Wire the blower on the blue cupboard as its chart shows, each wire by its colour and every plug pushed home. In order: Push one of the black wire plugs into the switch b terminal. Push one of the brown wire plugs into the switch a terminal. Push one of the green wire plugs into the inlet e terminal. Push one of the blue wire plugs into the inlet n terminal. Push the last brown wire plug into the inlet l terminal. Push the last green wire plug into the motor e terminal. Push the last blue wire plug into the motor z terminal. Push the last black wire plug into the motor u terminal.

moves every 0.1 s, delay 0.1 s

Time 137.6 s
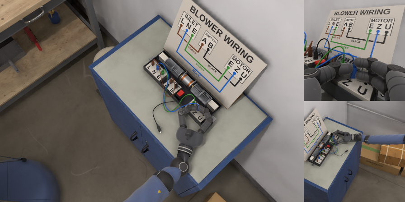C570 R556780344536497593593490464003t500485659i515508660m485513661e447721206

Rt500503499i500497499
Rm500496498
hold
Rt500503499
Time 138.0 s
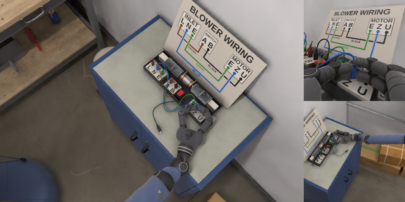C570 R556780344536497593593490464004t500485659i515508661m485514661e447721205

Rt500502499i500498499m500497499
Rt500500499i500501499m500499499
Rt500496499i500508499m500503498
Rt500494500i500512499m500506499
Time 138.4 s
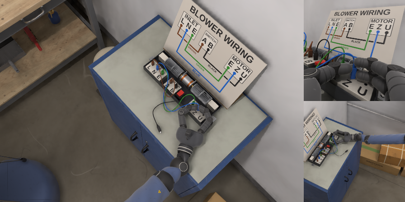C570 R556779344536497593593490464005t500484659i515509661m485514661e447721205

Rt500494500i500511500m500506499
Rm500505500
Rm500502500
hold
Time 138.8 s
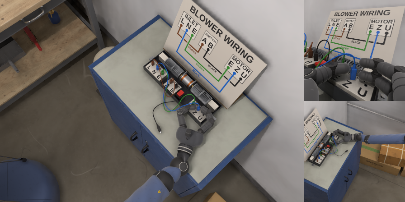C570 R555779344536497593593490464019t500478659i515520660m485520660e447721205

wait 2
R498497499
R498497497
R497496495
R495493490499499500500
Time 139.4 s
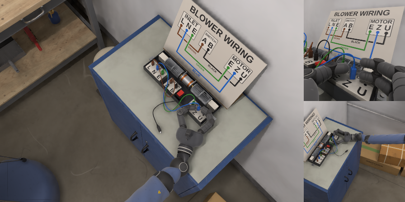C570 R555779343536497593593490464020t500477659i515520660m485521660e447720204

R493487486497497501500
R492480482494494502500
R491474481491491502500
R488475483487487502500
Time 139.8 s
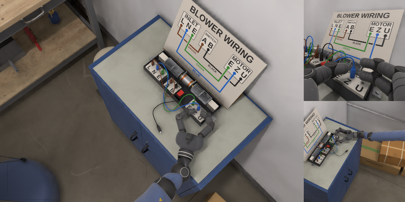C570 R553774337531503595595490469020t500477659i515520660m485521660e448714196

R485479487484484503500
R483484491482481503500
R480489494481479503500e517467509
R479492496482479502500e515475517
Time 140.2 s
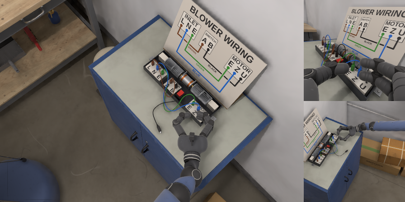C570 R546768333509525596599489493020t500477659i515520660m485520660e455694188

R478493497483480501500e516479525
R480492497484481500500e517480531
R480493497484483499500e516479532
R480494498485485498500
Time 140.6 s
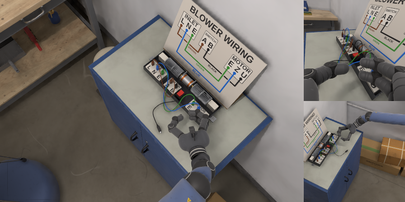C570 R538767331485545588598492521020t500478659i515520660m485521660e460684193

R480494498484486497500
R479497499483486496500
R478499499481485494500
R476504499479485492500
